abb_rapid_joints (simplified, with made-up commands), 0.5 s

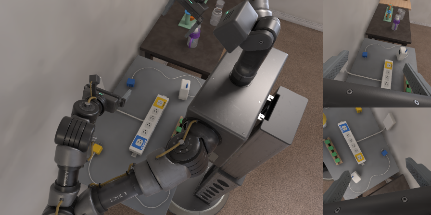R joints 135 44 -75 143 -73 29 -62, 366 -166 549, 35 34 -87, 94 -10 34, 110. L joints 64 59 -31 139 -64 13 -85, 425 165 467, 25 -82 -51, -97 -23 -10, 110. Torso joints 833. Base. Camera 46 484 1176, 23 -43 -87, -84 -54 4
T_ROB_R: MoveAbsJ [135.0,44.0,-74.9,143.4,-72.7,29.0,-62.2], v10, fine, tool0;
T_ROB_R: g_MoveTo 110.0;
T_ROB_L: MoveAbsJ [64.4,58.8,-30.8,138.8,-63.7,13.1,-84.8], v10, fine, tool0;
T_ROB_L: g_MoveTo 110.0;
Set_torso [832.8];
Set_base [0.0,0.0,0.0];

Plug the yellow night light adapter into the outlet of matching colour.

T_ROB_R: MoveAbsJ [134.7,44.4,-75.1,143.1,-72.8,28.9,-62.9], v150, fine, tool0;
T_ROB_L: MoveAbsJ [64.6,58.3,-31.1,138.5,-64.0,12.9,-84.8], v150, fine, tool0;
Set_base [17.9,1.3,9.2];
